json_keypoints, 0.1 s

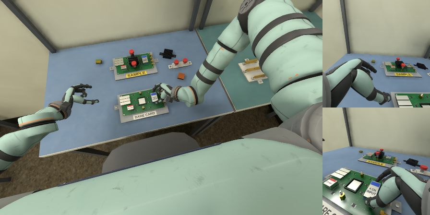R 381 -64 35, -2 67 -74, 100 2 -1, 31, tips 10 10 104, 11 69 103, 5 38 52. L 400 183 131, 23 -73 -65, -95 -31 0, 42, tips 13 -2 104, 13 -77 105, 5 -36 62. Base. Head -14 63. Camera 84 -14 610, 37 -11 -92, -24 -97 2
{"right": {"points": [383.5, -144.6, 123.8, 355.3, -64.7, 35.0, 406.3, -63.8, 34.3], "thumb": [10.2, 10.0, 104.3], "index": [11.5, 69.4, 103.4], "middle": [5.4, 37.9, 52.4]}, "left": {"points": [371.7, 270.7, 208.5, 370.2, 173.9, 131.1, 429.3, 193.0, 130.9], "thumb": [12.9, -1.9, 104.2], "index": [12.8, -76.8, 105.0], "middle": [5.3, -36.3, 62.2]}, "base": [0.0, 0.0, 0.000], "head": [-0.241, 1.108]}

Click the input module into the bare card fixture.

{"right": {"points": [384.5, -145.0, 124.1, 354.4, -65.2, 35.3, 408.9, -64.1, 34.5], "thumb": [11.2, 7.1, 103.3], "index": [11.5, 75.4, 103.4], "middle": [5.4, 37.9, 54.4]}, "left": {"points": [372.2, 270.5, 208.2, 370.7, 173.8, 130.7, 429.6, 192.9, 130.5], "thumb": [12.9, -1.3, 104.0], "index": [12.7, -77.2, 104.8], "middle": [5.3, -36.3, 62.3]}}
